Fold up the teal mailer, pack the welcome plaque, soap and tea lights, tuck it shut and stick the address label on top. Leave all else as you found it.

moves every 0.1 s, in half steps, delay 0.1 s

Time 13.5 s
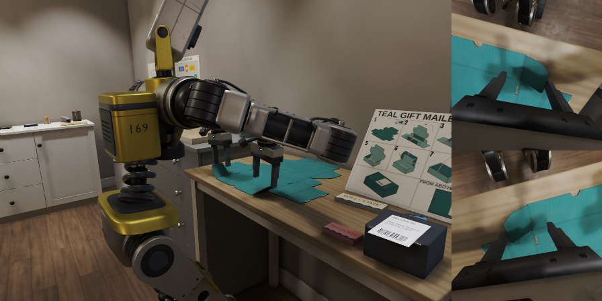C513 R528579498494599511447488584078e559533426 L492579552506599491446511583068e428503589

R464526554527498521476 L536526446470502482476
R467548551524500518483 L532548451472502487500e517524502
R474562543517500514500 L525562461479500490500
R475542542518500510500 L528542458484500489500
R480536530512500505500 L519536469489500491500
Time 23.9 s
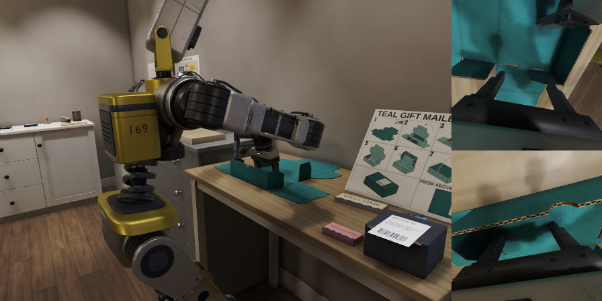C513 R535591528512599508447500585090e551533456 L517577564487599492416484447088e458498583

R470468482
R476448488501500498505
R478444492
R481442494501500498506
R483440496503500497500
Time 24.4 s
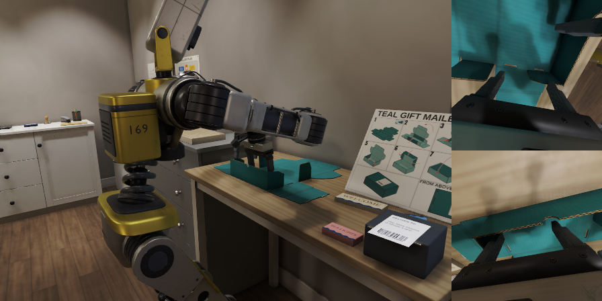C513 R529583525513599508447500585098e552529455 L517577564485598491417483448088e459498583

R483444496503500497505
R475472492
R469502487
R479520490
R493528496
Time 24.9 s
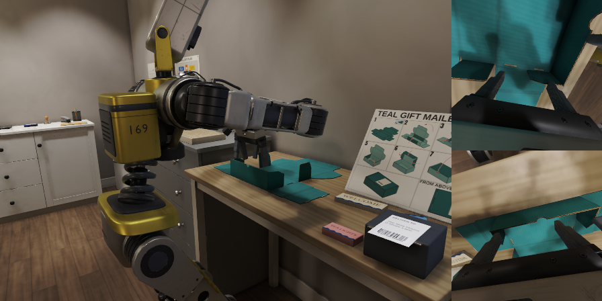C513 R522571522515598510447499585109e553525456 L517577564485598491417482448088e459498583

R498532499
R501530498e497522495
R501530498
hold
hold
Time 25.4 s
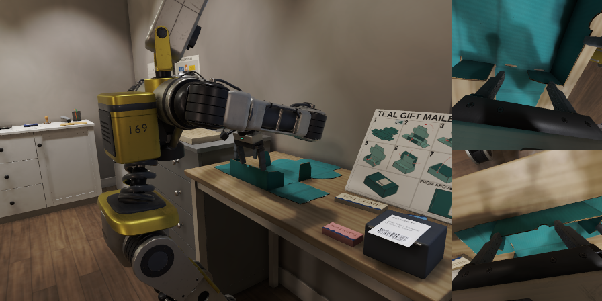C513 R521574521516598511447500585109e552527456 L517577564486599491416483448088e459498583

L508494507
L513470509504498495506
L531456519501500498500
L551458533499500502511
L570472544496500505500
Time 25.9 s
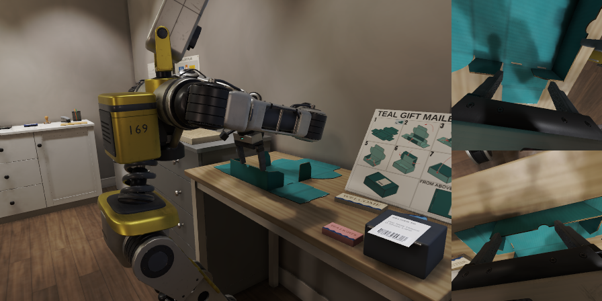C513 R521574521516598510447500585109e552527456 L522570567486599492416484447105e460496582

L576486549495500509504
L564514539496500507500
L543544526496500505500
L520566514
L505574504
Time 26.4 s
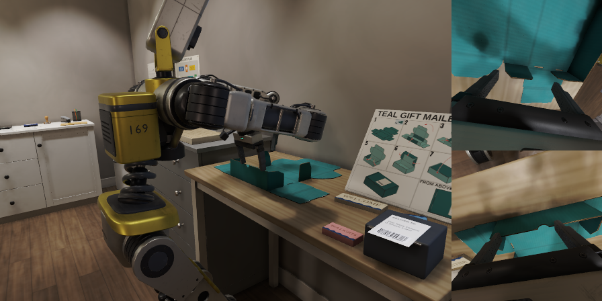C513 R521574521516598510447500585109e552527456 L537573576481597487418477448109e477503572

L490548494
L476506485
L470478482
L472468484
L467472480e469468518
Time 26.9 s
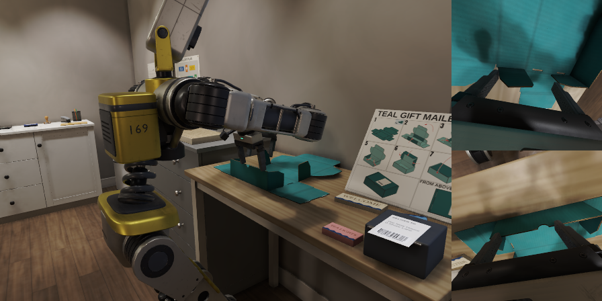C513 R521574521516598510447500584109e552527456 L532577573482598488417479448110e474505575

L463476476499500504485e469468515
L457484474
L454492471498500506483
L452504472
L454512474495500506496
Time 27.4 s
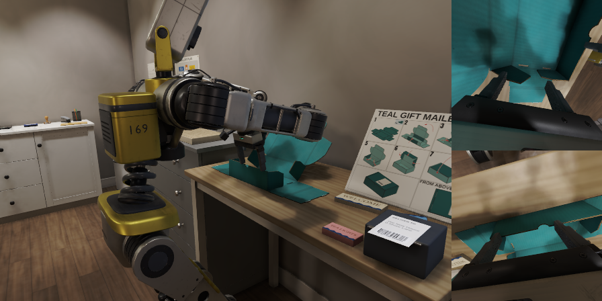C513 R520574521516598511445500584109e552527456 L523570567483598490417480447080e465497580

L454520474
L458526475
L466526481501500498500
L478526489507500492500
L488524495506500490500
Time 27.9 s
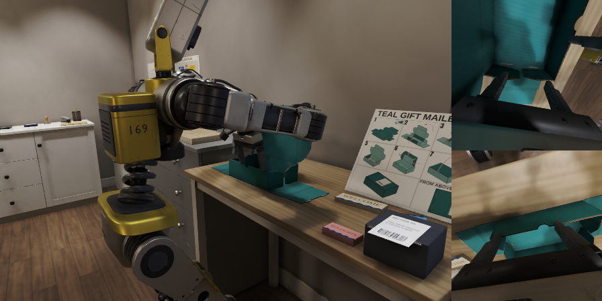C513 R520574521516598511445500584109e552527456 L514572561484598490417481448076e456496583

L493524499508500488500
L494524500508500488500
L494526500508500488500
R501510498 L494524500
R501486496497504503494 L494524500499500502500
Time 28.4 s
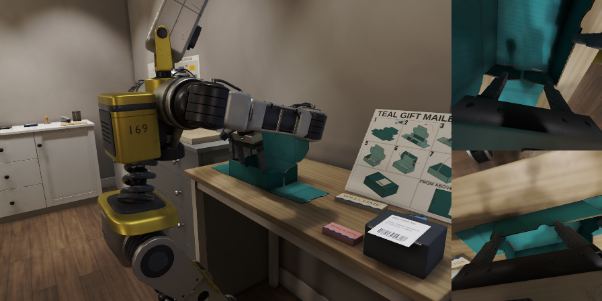C513 R520574521516598511445500584109e552527456 L513575561500600500415500447076e450496585

R513468479 L494524500
R531462461500502503490
R551476444499500504500
R564490434496500505494 L494524500502500501504
R573502433498500506500
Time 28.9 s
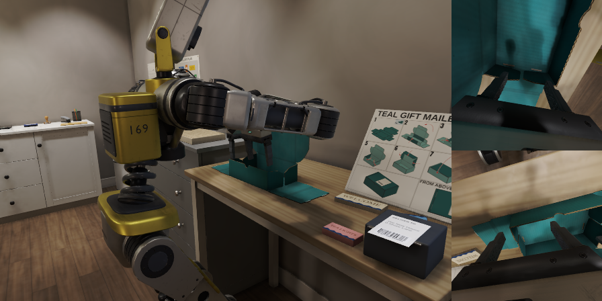C513 R526568513513599509446499584094e557524447 L512575560499600499415499447076e450496585

R579510436498500509496 L493524499
R582516441497500510500 L493526499
R582520447497500510497
R580526453498500509500
R577530456498500509500
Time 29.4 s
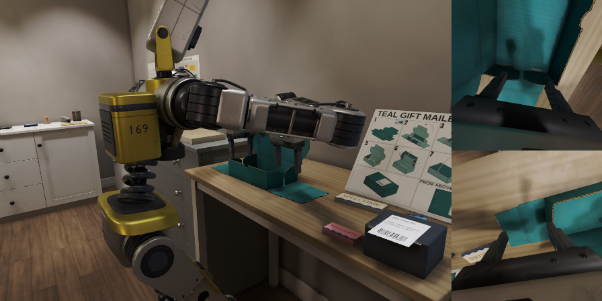C513 R549571494505600507446496584081e562524422 L512575560499600500415499447079e450495585

R563542467498500509500
R547556482499500507500
R530566496498500506500
R515564505496500505500
R505544507 L493526499500498500500
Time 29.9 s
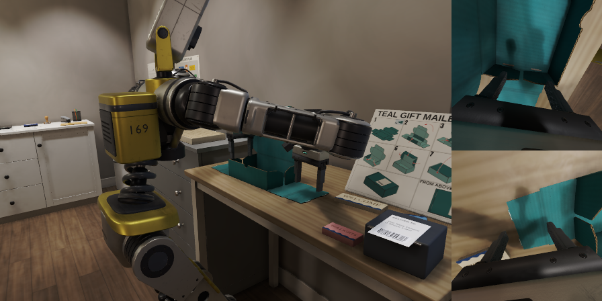C513 R562584488497600506447494584081e561528413 L512575560499600499415499447079e450495585

R502518504
hold
hold
hold
R502508504500498500500 L494526500
R502514507 L494528500501500498503e503502500
